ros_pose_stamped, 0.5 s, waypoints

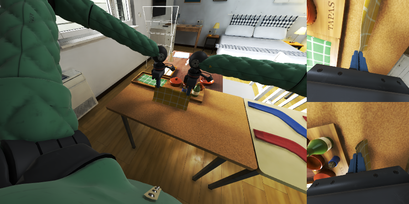R 691 93 112, -1 0 -100, -100 -9 1, 2. L 674 300 113, -2 -1 -100, -100 -9 2, 2. Base. Camera 135 42 528, 63 35 -69, 48 -88 0
right_pose: {position: {x: 0.6913, y: 0.0928, z: 0.1125}, orientation: {x: 0.739, y: -0.673, z: -0.003, w: 0.005}}
right_gripper: {position: 0.0019}
left_pose: {position: {x: 0.6741, y: 0.3002, z: 0.1134}, orientation: {x: 0.738, y: -0.675, z: -0.005, w: 0.008}}
left_gripper: {position: 0.0019}
base: {forward: 0.0000, left: 0.0000, turn_left: 0.000}

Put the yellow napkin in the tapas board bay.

right_pose: {position: {x: 0.7068, y: 0.1804, z: 0.1592}, orientation: {x: 0.733, y: -0.680, z: -0.002, w: 0.003}}
right_gripper: {position: 0.0005}
left_pose: {position: {x: 0.6933, y: 0.3886, z: 0.1590}, orientation: {x: 0.733, y: -0.680, z: -0.002, w: 0.005}}
left_gripper: {position: 0.0000}
